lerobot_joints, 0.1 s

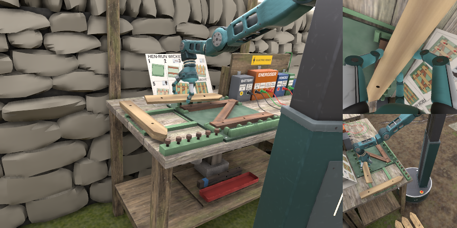R joints -23 57 30 4 -112 9, 588 220 75, 24 7 -97, 94 25 25, 71, tips 0 -49 152, 35 20 152, -36 21 152. Torso joints 701. Base. Camera -528 431 388, 93 -13 -35, -11 -99 6
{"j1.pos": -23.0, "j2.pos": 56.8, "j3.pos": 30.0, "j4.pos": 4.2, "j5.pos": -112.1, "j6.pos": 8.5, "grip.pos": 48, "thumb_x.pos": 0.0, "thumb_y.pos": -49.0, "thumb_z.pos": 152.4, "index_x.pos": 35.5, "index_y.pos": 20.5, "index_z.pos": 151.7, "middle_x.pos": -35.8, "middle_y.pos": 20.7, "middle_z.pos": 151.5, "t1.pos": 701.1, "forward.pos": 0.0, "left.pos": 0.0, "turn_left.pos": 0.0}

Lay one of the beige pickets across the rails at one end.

{"j1.pos": -18.7, "j2.pos": 56.4, "j3.pos": 31.1, "j4.pos": -5.9, "j5.pos": -112.2, "j6.pos": -13.8, "grip.pos": 38, "thumb_x.pos": 0.0, "thumb_y.pos": -36.2, "thumb_z.pos": 150.5, "index_x.pos": 27.2, "index_y.pos": 15.9, "index_z.pos": 149.8, "middle_x.pos": -28.6, "middle_y.pos": 16.1, "middle_z.pos": 149.9, "t1.pos": 701.2, "forward.pos": 0.0, "left.pos": 0.0, "turn_left.pos": 0.0}
